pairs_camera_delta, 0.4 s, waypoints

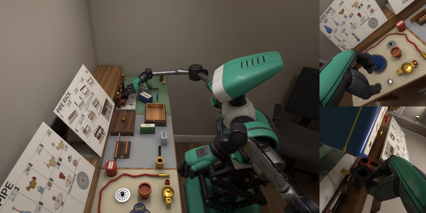R -243 -97 1439, -94 33 8, 14 58 -80, 3, tips 16 35 124, 16 61 125, 7 45 62, -10 43 56, -22 41 51. L 111 226 725, -4 81 59, 100 1 7, 31, tips 15 -24 124, 23 -70 125, 6 -70 125, -10 -41 66, -21 -39 59. Base. Camera 867, 5 -81 -59

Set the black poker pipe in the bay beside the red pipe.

R: position x=-20 y=+0 z=-1 rotation rx=+0.1 ry=+0.0 rz=+0.1 grip=-3 thumb thumb_x=+1 thumb_y=+13 thumb_z=-4 index index_x=+2 index_y=-12 index_z=-4 middle middle_x=+0 middle_y=+0 middle_z=+0 ring ring_x=+0 ring_y=+0 ring_z=+0 little little_x=+0 little_y=+0 little_z=+0 | L: position x=+0 y=+0 z=+0 thumb thumb_x=+0 thumb_y=+0 thumb_z=+0 index index_x=+0 index_y=+0 index_z=+0 ring ring_x=+0 ring_y=+0 ring_z=+0 little little_x=+0 little_y=+0 little_z=+0
